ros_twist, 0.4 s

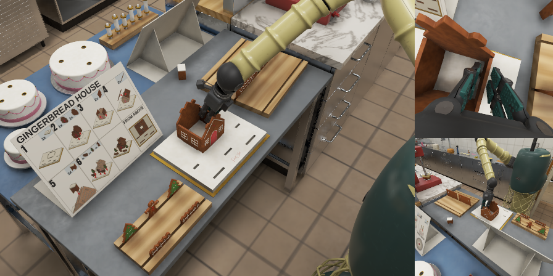R 782 33 84, 38 5 -92, 14 -99 0, 24. Camera 65 692 1082, 48 -44 -76, -68 -73 -1

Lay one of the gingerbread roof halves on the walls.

twist: {linear: {x: -0.006, y: -0.002, z: 0.018}, angular: {x: 0.00, y: 0.00, z: 0.00}}
gripper: {position: 0.024}
